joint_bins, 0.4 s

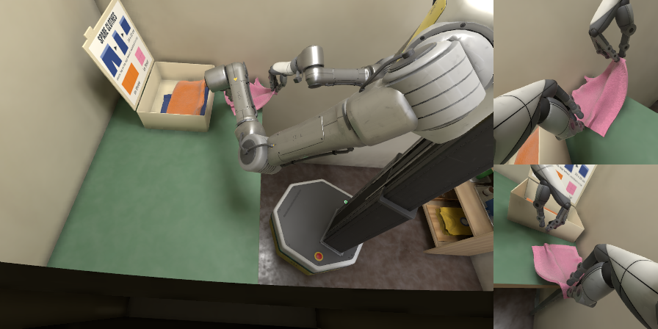R joints 2 20 -41 111 -14 -69 48, 510 -146 893, 9 0 -100, 100 2 9, 1, tips 16 36 134, 25 52 135, 2 54 136, -11 50 131. L joints 32 17 -41 82 52 -57 -29, 633 6 888, 3 -8 -100, -36 93 -8, 4, tips 17 -39 134, 25 -59 136, 6 -60 135, -11 -60 132. Torso joints 913. Base. Camera 163 632 1654, 26 -43 -87, -83 -56 3

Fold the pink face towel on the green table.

128 128 128 128 128 128 128 0 128 128 128 128 128 128 128 128 128 128 128 128 126 121 123 117 123 135 126 75 127 133 128 128 121 128 128 123 128 128 122 127 128 128 128 128
